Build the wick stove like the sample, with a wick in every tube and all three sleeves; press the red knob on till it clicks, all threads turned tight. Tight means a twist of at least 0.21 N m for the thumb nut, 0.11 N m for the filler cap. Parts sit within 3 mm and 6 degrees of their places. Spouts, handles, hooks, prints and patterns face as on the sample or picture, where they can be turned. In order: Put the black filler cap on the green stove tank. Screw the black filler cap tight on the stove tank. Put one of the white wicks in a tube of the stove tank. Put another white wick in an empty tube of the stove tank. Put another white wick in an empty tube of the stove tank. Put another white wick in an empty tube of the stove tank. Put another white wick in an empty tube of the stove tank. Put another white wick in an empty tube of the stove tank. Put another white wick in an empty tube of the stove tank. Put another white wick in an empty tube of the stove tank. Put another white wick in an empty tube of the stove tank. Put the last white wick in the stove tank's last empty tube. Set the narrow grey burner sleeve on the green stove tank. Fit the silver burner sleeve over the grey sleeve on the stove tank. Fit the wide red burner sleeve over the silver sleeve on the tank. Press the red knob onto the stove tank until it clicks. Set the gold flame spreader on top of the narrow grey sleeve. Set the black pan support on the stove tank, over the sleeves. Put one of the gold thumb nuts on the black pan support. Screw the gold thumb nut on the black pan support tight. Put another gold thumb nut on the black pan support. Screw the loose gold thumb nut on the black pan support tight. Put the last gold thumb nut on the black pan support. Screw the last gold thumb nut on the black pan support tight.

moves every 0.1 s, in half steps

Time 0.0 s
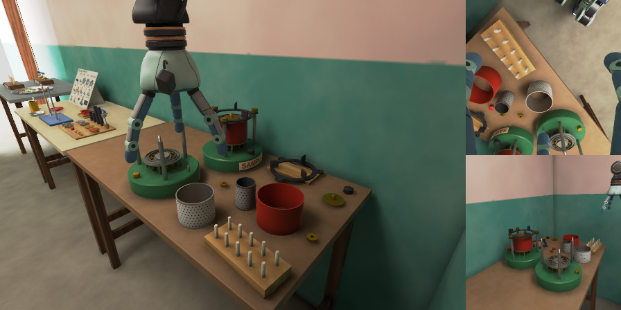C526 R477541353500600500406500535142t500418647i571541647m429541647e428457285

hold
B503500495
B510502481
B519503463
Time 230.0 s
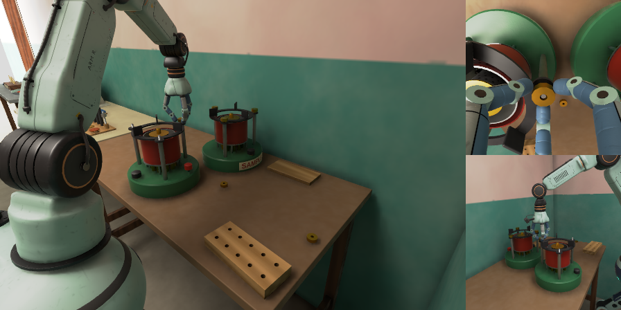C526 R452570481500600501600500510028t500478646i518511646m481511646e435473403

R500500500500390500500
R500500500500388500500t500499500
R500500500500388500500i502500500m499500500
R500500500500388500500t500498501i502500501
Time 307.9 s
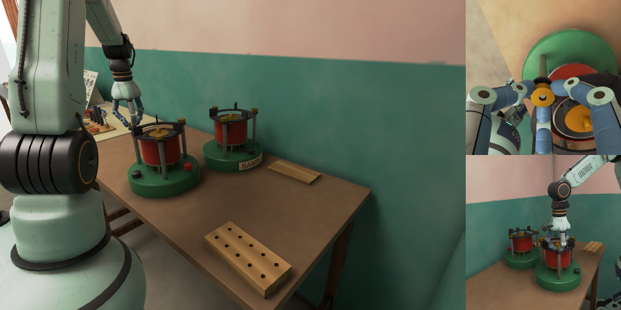C526 R411570469500600500600500492021t500481645i516509645m484510645e423466393

R498500500500612500500
R498498500502612500500
R500498500502612500500
R498498500500604500500
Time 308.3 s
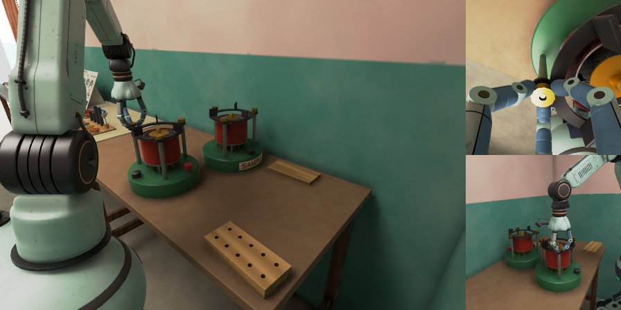C526 R411570469501600501560500420021t500481645i516509645m484510645e423466393

R498498500500564502500
R500498500500522500500
Ri486492493m512489492
R498498500500500500500t500508496i489494495m509490494
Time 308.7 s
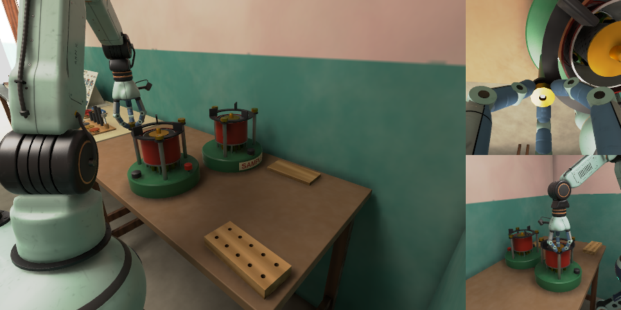C526 R411570469500600500535500406021t500481645i516509645m484510645e423466393

Rt500506497i492495496m507492495
Rt500505498i493496497m506494497
R500500502500498500500t500502499i497499499m502498499
R500500502500490500500t500499500i501501500m499501500
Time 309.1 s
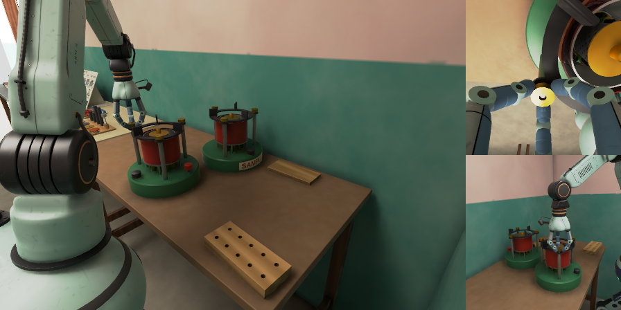C526 R411570469500600500535500406022t500481645i517509646m484510646e424466393

R498498500500452500500t500498500i502501500m498501500
R498500500500412500500t500498500
R500500500500392500500
R500500500500388500500
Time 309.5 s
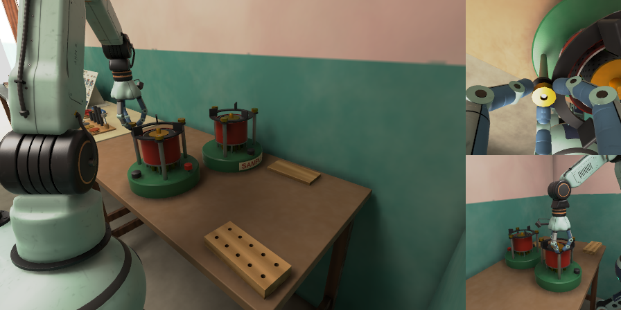C526 R411570469500600500579500439027t500478646i519510646m482511646e423466393

R500500500500390500500i501501500
R500500500500388500500
R500500500500388500500
R500500500500388500500t500499500i501501500m499501500
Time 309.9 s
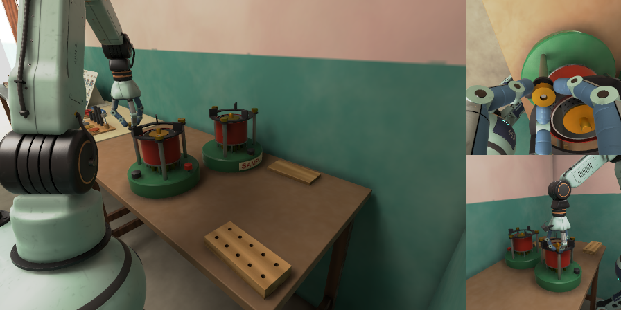C526 R411570469500600501598500518028t500478646i519511646m481511646e423466393

R502500500500388500500
R502500500500390500500m499501500
R500500500500390500500t500499501m499501501
R500500500500390500500t500499501i501500501m499500501
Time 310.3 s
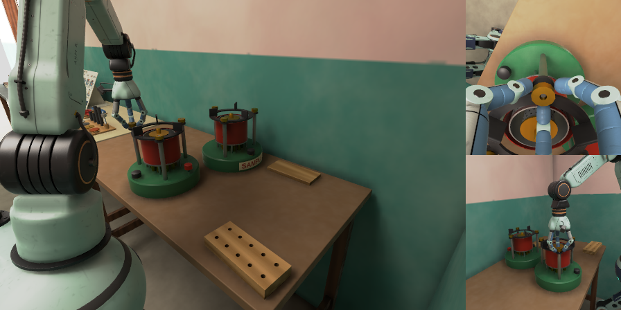C526 R411570469500600501554499584030t500477646i520512646m480512646e424466393

R500500500500386498500t500499501
R500500500500386498500t500499500m499500500
R500500500500390500500
R500500500498390500500
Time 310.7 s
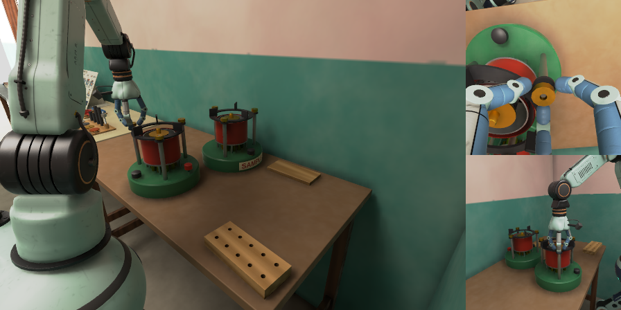C526 R411570469500600501473499596033t500476646i521512647m479512647e424466393

R500500500500388500500
R498500500500388500500
R500500500500388500500
R500500500500388498500
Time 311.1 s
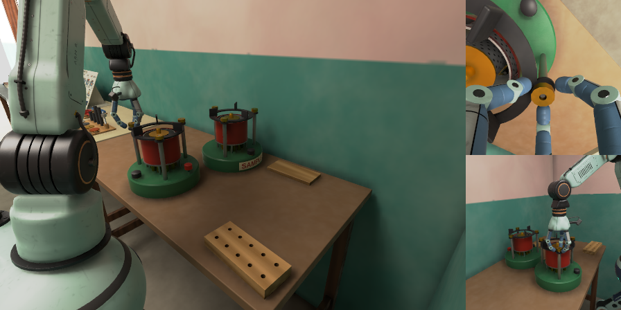C526 R411570469500600501410499544033t500476646i521512647m479512647e424466393

R500500500500390498500
R500500500500388500500
R500500500500388500500
R500500500500390500500
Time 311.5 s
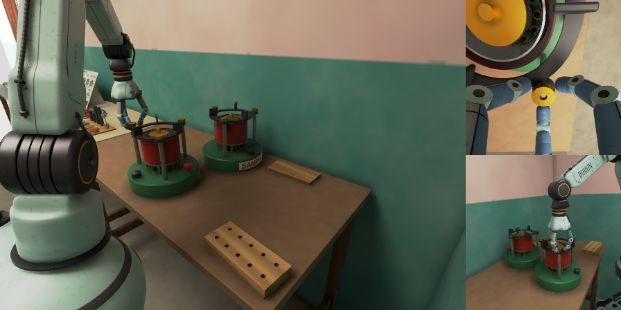C526 R411570469500600501407500463033t500476646i521512647m479512647e424466393

R500500500500388500500
R500500500500390500500
R500500500500388498500
R500500500500394498500
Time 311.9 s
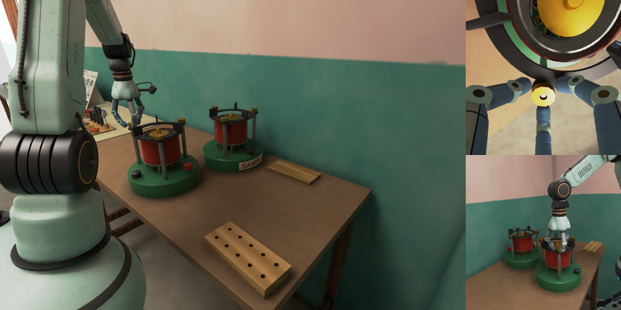C526 R411570469500600500455500411033t500476646i521512647m479512647e423466393

R500500500500434500500
R500500500500476500500
hold
hold
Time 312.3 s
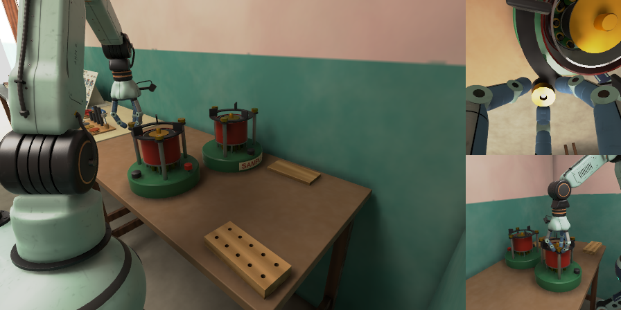C526 R411570469501600501493501400033t500476646i521512647m479512647e423466393

Rt500504500i495497500m504497500
hold
Rt500504500m504498500
R500500500500508500500i496498499m503499499
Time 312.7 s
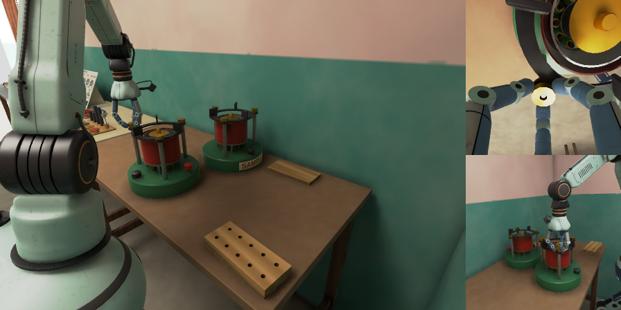C526 R411570469501600501492501400025t500479647i518510647m482510647e423466393

R500500500500546502500t500505498i492496496m507496497
R500500500500588502500t500508496i488493493m511494494
R500500500500606500500t500508496i487495493m510493494
R500500500500610500500t500508496i486495493m511492494
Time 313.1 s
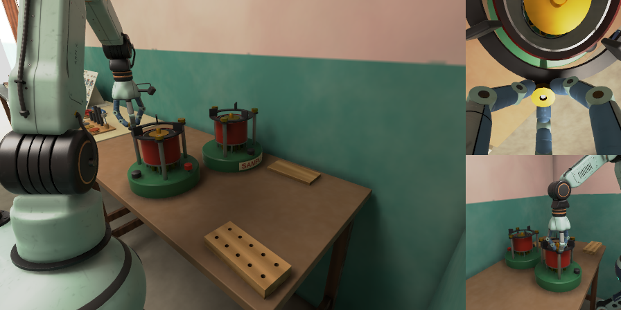C526 R411570469500600500435500424022t500481646i517508646m484510646e424466393

R500500500500612500500t500509496i485494492m512491493
R500498500500612500500t500510495i483494491m514491492
R500498502500612500500
R500500502500612500500i483494492
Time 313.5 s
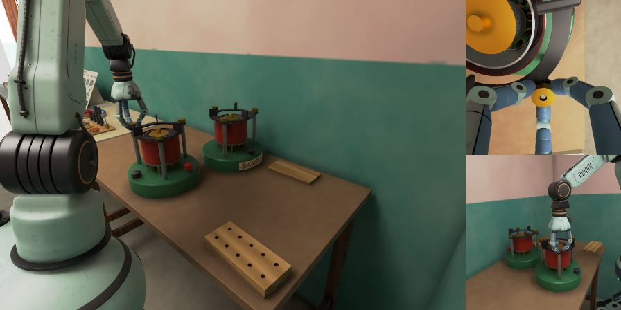C526 R411570469500600501400500498021t500481645i516508646m484510646e424466393

R500498502500612500500m514490492
R500498502500612500500
R500498502500610500500
R500498500500612500500
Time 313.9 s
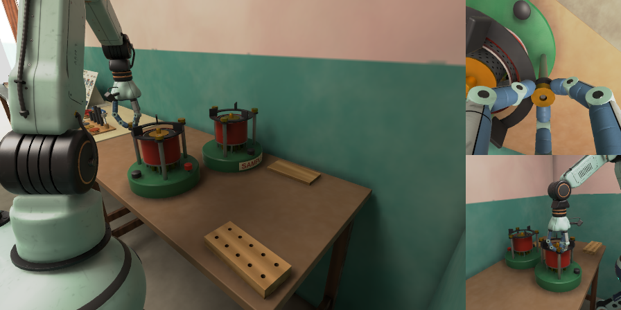C526 R411570469500600500431500573021t500481645i516508646m484509646e423466393

R500498500500614500500
R500498500500612500500
R502498500502612500500
R502498500502612500500i483495492
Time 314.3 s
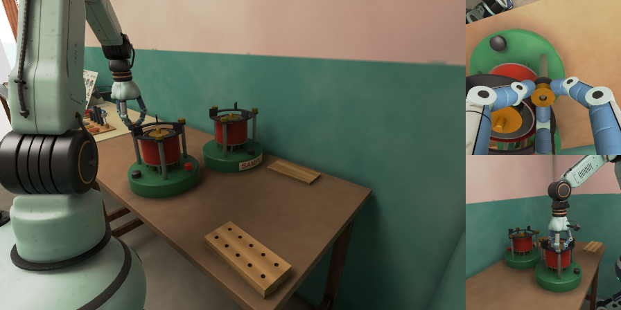C526 R411570469501600501497499600021t500481645i516508646m484509646e423466393

R500498500500612502500
R502498500500612502500
R502498500500612500500
R500498500500612500500
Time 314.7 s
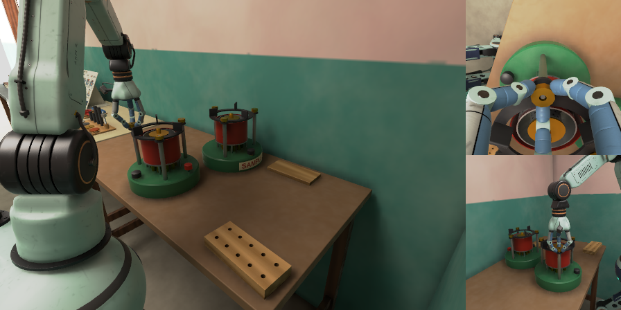C526 R411570469500600501579500561021t500481645i516508646m483509646e424466393

R500498500500612500500
R500498498500614500500
R500498498500612500500
R500498498500612500500
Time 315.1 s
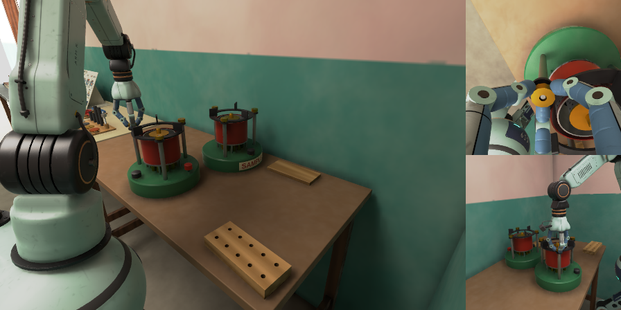C526 R411570469500600500598500481021t500481645i516508646m483509646e424466393

R500498498500614500500
R500498498500612500500
R500498498500612500500
R498498500500604500500
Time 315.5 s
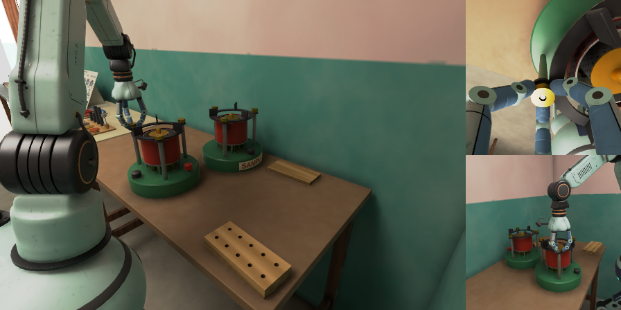C526 R411571469500600500552500415021t500481645i516508646m483509646e424466393

R498498500500566500500
R498498500502524500500
Rt500510496i483496492
hold
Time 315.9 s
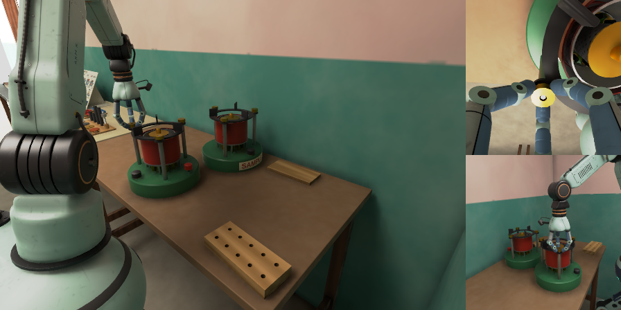C526 R411571469500600501535501406021t500481645i516509646m483509646e424466393

Rt500508497i487496494m511493494
R498498500500498500500t500502499i496498498m504497498
R498498500500490500500t500499500i501500500m499500500
R498500500500452500500t500497500i503501500m498501500
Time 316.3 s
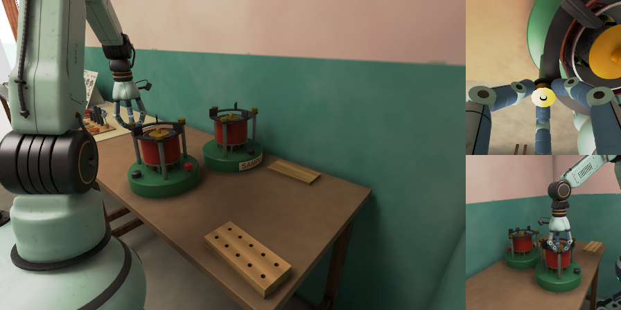C526 R411570469500600501537501407023t500480646i517509646m482510646e424466393

R500500500500410500500m498501500
R500500498500392500500
R500500500500390500500t500500499
R500500500500388500500t500501500
